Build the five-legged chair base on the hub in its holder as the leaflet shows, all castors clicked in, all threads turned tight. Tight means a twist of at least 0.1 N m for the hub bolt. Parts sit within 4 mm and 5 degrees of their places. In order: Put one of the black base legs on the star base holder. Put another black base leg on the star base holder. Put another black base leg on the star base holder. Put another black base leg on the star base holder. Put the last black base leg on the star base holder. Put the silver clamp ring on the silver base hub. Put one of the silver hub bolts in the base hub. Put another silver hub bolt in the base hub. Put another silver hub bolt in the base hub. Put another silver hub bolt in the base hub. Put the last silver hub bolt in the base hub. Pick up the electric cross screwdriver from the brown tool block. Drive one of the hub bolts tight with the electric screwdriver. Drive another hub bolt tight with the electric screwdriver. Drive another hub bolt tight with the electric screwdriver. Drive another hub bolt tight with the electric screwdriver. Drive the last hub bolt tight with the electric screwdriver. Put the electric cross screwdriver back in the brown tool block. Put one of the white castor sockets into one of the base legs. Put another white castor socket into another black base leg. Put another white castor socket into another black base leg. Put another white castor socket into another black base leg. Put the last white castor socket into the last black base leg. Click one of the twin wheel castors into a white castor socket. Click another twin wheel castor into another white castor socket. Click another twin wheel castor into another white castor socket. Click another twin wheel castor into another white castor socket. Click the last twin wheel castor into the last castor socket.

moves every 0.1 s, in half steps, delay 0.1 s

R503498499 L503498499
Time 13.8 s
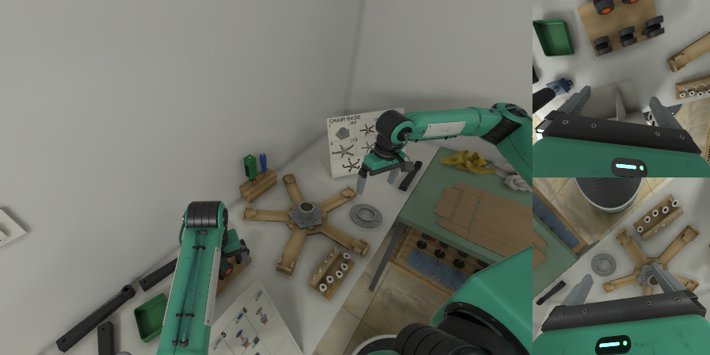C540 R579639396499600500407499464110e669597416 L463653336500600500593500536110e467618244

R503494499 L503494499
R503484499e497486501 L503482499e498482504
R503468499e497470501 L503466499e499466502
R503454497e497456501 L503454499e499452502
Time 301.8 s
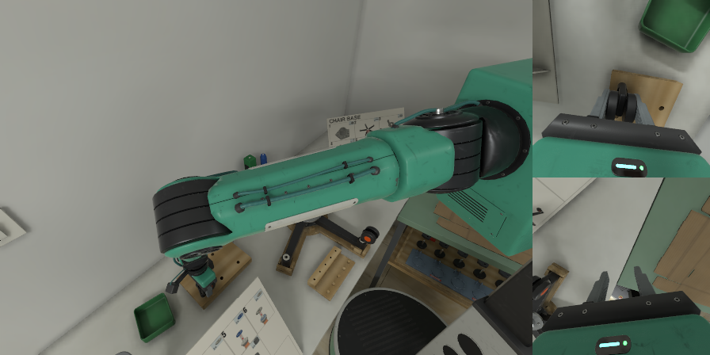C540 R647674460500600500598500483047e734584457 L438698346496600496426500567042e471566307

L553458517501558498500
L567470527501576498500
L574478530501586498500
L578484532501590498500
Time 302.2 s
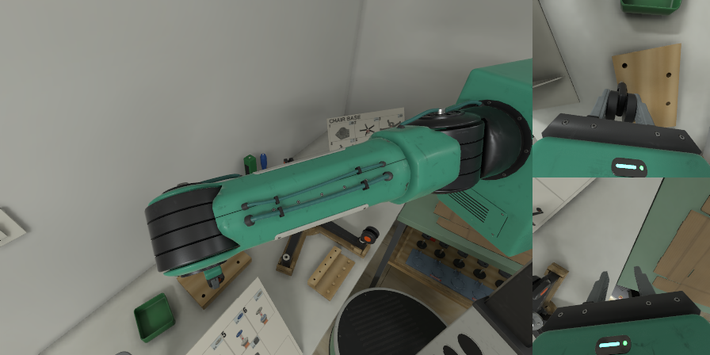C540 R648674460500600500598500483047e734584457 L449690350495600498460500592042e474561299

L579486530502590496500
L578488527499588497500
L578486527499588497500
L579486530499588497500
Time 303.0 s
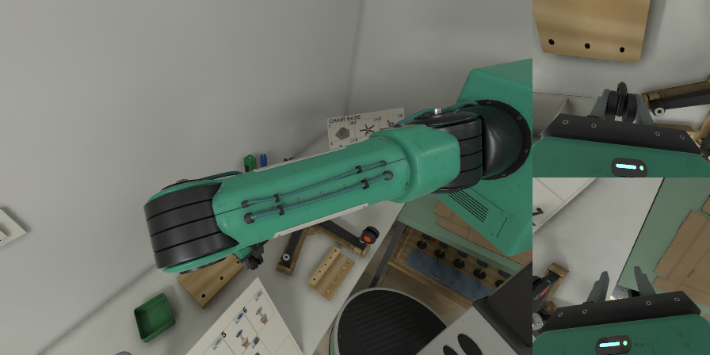C540 R647674460500600500598500483047e734584457 L480685362499600502578500563042e474560299

L578486527498588499500
L578486527498590499500
L578490527498588499500
L568492523498576499500
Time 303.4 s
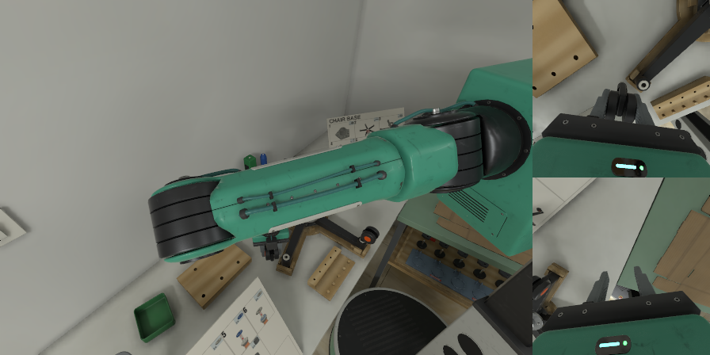C540 R647674460500600500598500483047e734584457 L496683368500600501600500504042e472563304

L555496520498562499500
L538502513498544499500
L525508508500528500500e492514529
L514506503500514500500e496506520
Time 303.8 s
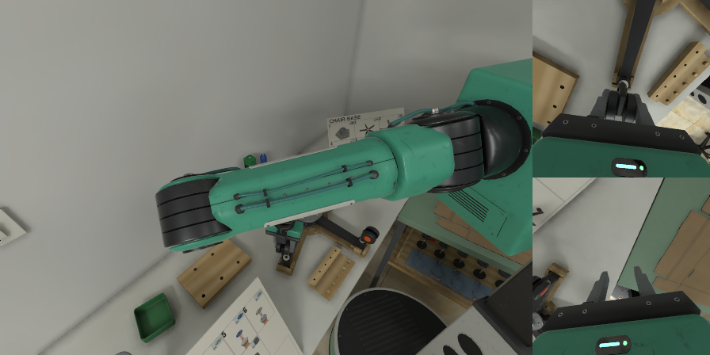C540 R648674460500600500598500483047e734584457 L506683372500600500593499464042e470567310

Le496500509
L504498495500500500500
hold
hold
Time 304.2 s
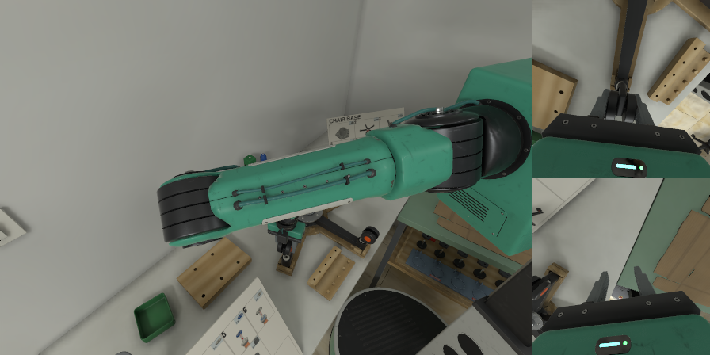C540 R648674460500600500598500483047e734583457 L507684372500600500592500460042e470568312

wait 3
L501498498
L499500493
L498502488
L499502487
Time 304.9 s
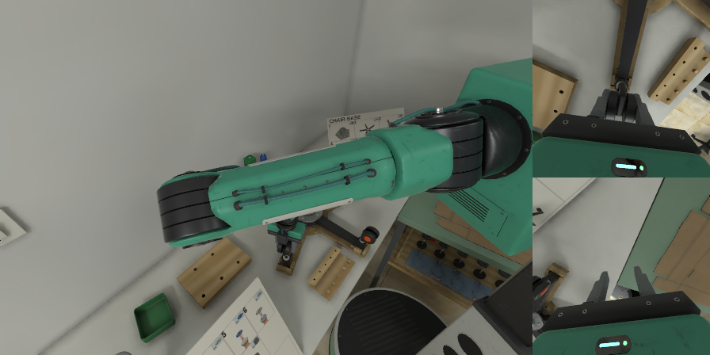C540 R648674460500600500598500483047e734583457 L507684372500600500592500460042e470568312

L498502488
L496502488
hold
L502502496
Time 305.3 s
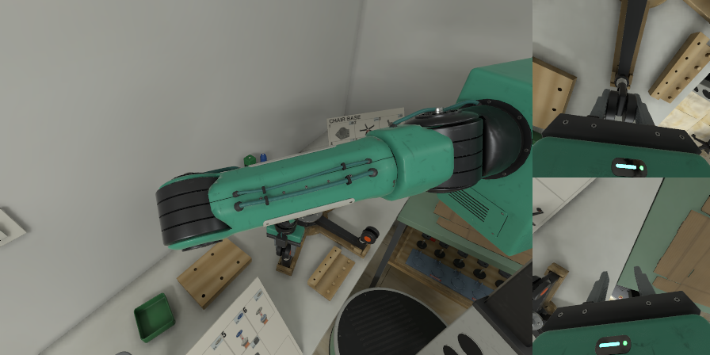C540 R648674460500600500598500483047e734583457 L506685369500600500592500460042e470567310

L503506499
L503510499
L501510498
L501508498
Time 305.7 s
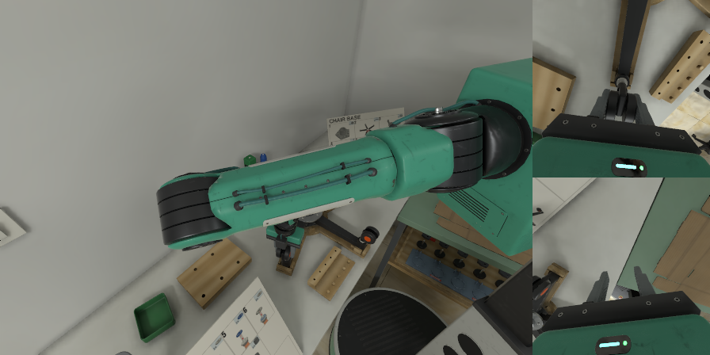C540 R648674460500600500598500483047e734583457 L506687369500600500592500460042e470568311

L503508499
L503508499
hold
L501500498
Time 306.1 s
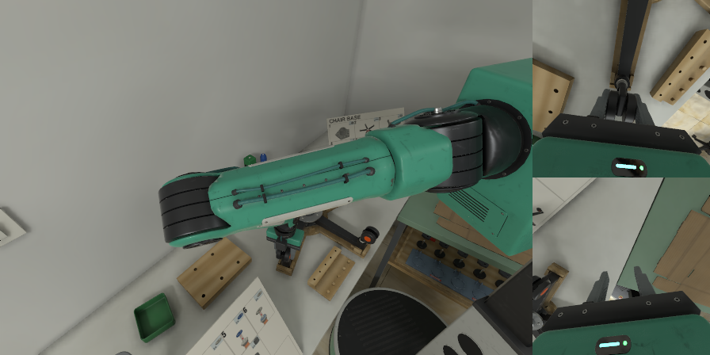C540 R648674460500600500598500483047e734583457 L506689369500600500592500460042e470569313

hold
hold
L503508499
L503518499
L503520499
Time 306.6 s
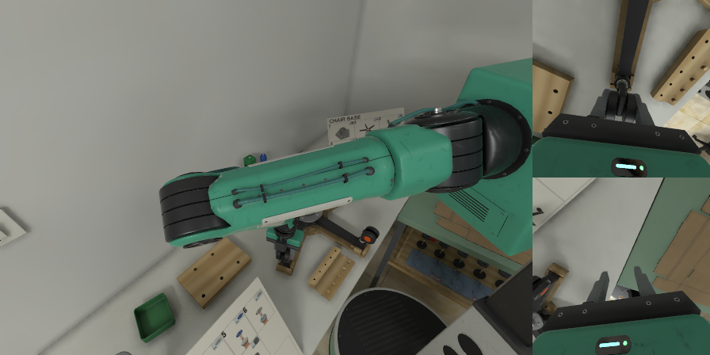C540 R648674460500600500598500483047e734583457 L506690369500600500592500460042e470569313

L501518498
L501522498
L501528498
hold
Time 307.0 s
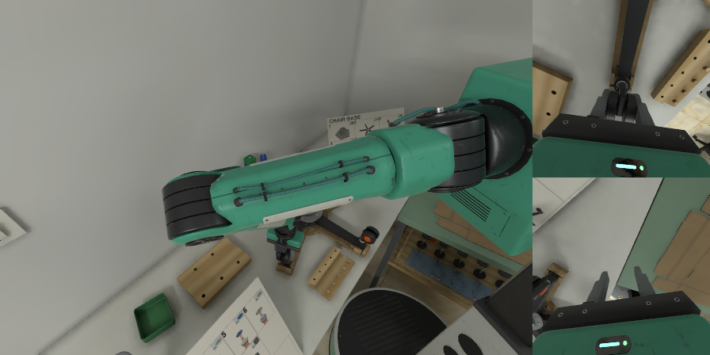C540 R648674460500600500598500483047e734583457 L506691369500600500592500460042e470570315

hold
hold
hold
L501512498
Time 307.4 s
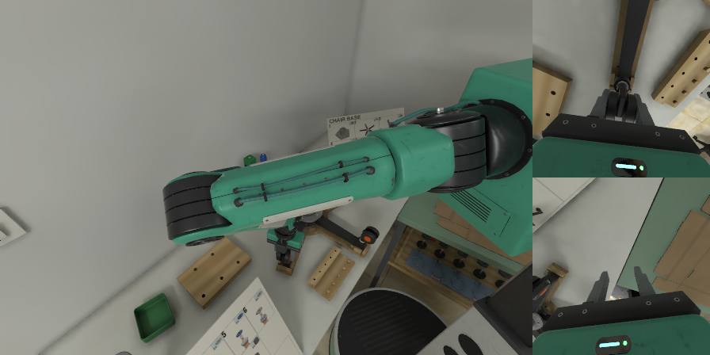C540 R648674460500600500598500483047e733584457 L506692369500600500592500461042e470570315

L501502498
L501498498
L501494498
hold
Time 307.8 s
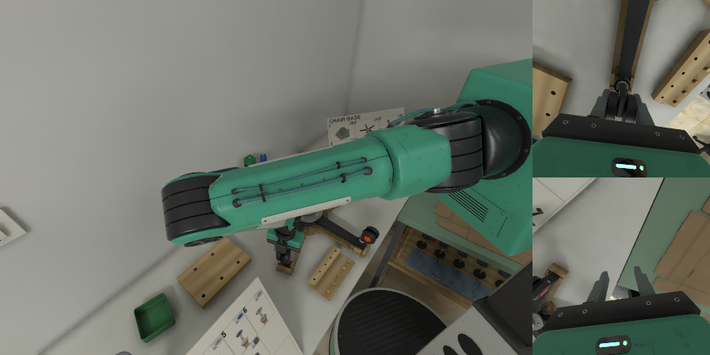C540 R647674460500600500598500483047e734584457 L506692369500600500592500460042e470570314

hold
hold
L501496498500500500513
hold
hold
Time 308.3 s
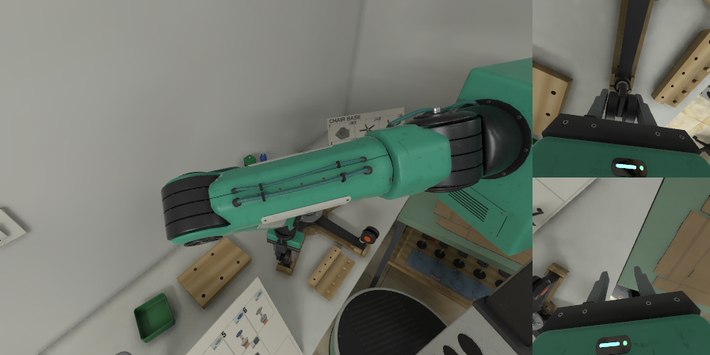C540 R648673460500600500598500483047e734583457 L506691369500600500592500461055e470570314

hold
hold
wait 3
L503480499
L503458499
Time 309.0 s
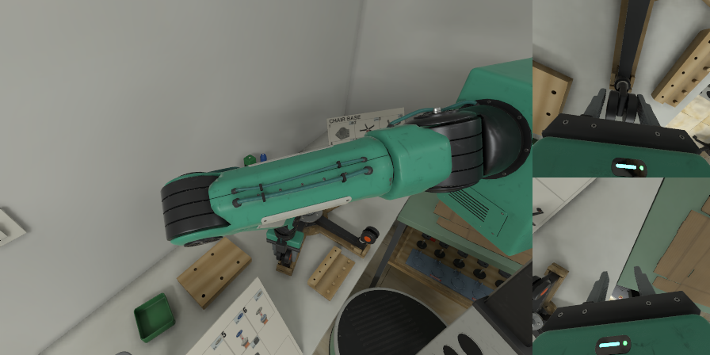C540 R648674460500600500598500483047e734583457 L506691369500600500592500461055e470570314

L503438499
L503432497
L503434499
L501440498
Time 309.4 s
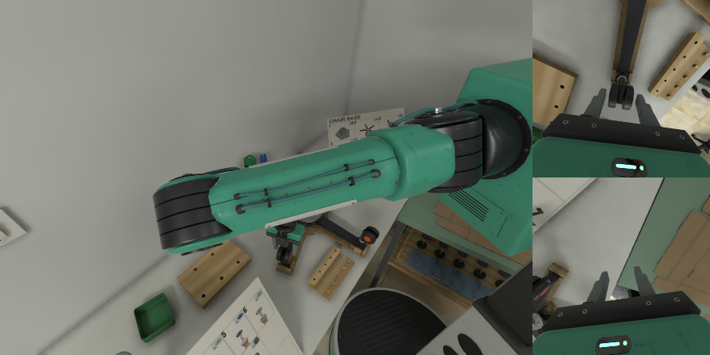C540 R648674460500600500598500483047e734583457 L506680369500600500592500460055e471565307

L501432498
L503420499
L503420499e517484453
L503430499
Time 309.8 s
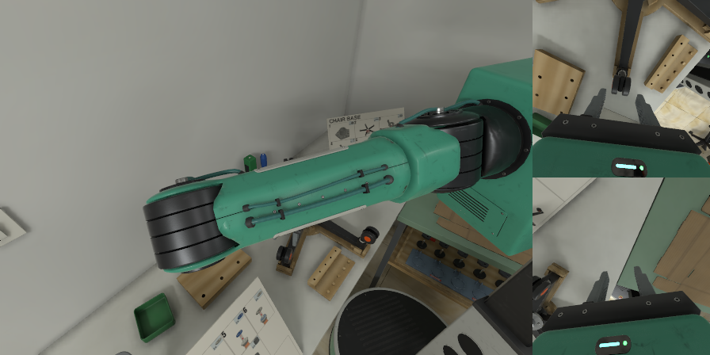C540 R647674460500600500598500483047e734583457 L506666369500600500592500460055e474559298

L502448501
L503464499
L500480500
hold
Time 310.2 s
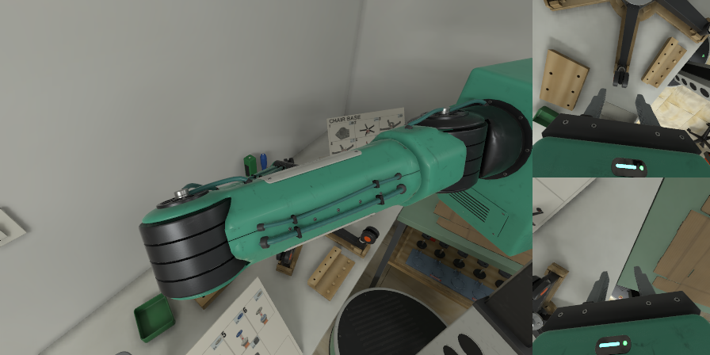C540 R648674460500600500598500483047e734583457 L506655369500600500592500460055e477557291

hold
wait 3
L503500499
hold
hold
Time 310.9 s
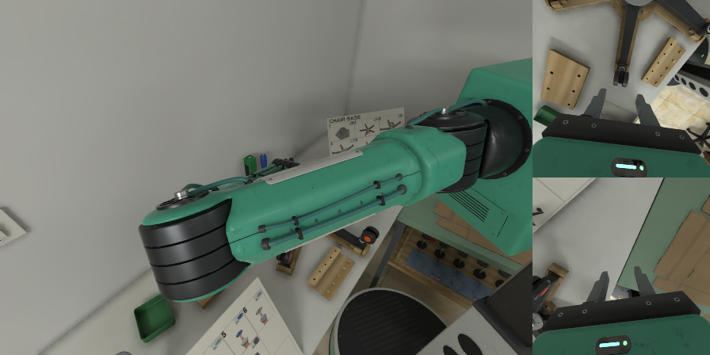C540 R648674460500600500598500483047e734583457 L506654369500600500592500460055e477557290

hold
hold
hold
hold
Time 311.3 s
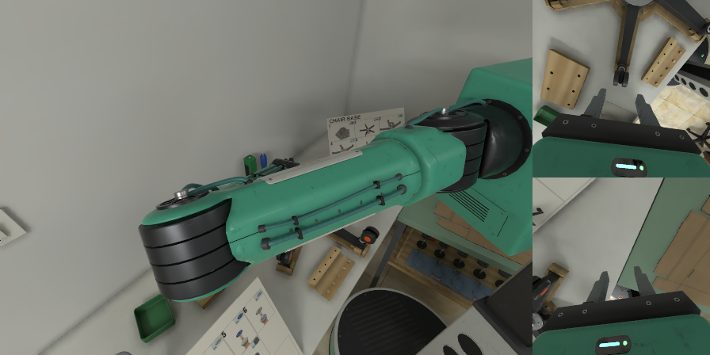C540 R648674460500600500598500483047e734583457 L506654369500600500592500460055e477557291

hold
hold
hold
hold
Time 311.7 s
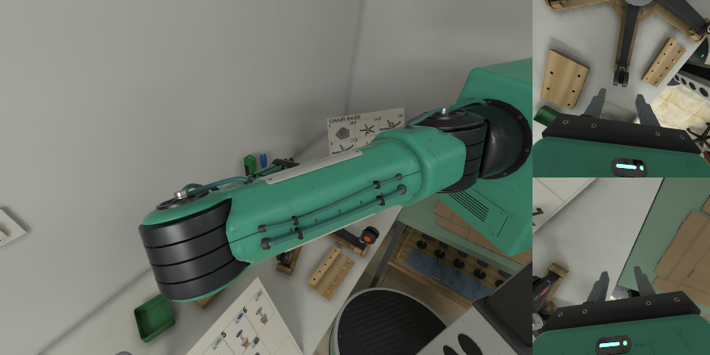C540 R648674460500600500598500483047e734583457 L506654369500600500592500460055e477557291

done
